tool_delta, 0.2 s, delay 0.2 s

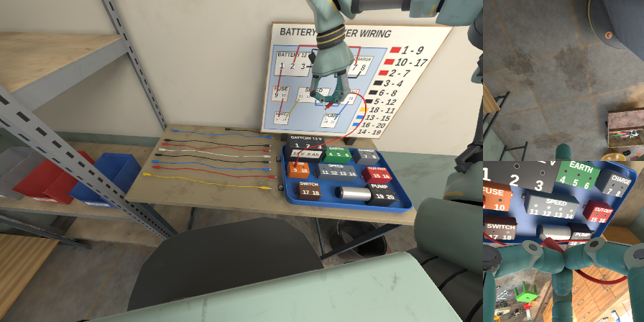R 275 256 444, 38 91 -17, 88 -41 -25, 1, tips 0 -8 130, 9 3 133, -8 3 133. L -411 205 50, 0 100 0, 98 0 17, 142, tips 0 82 147, 71 -41 147, -71 -41 147. Base. Head -10 50. Camera 531, 0 77 64, 100 0 0

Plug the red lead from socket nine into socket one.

R506409583482505509499t500501500i494498496m507498495 L500499501500500500500 B500500500
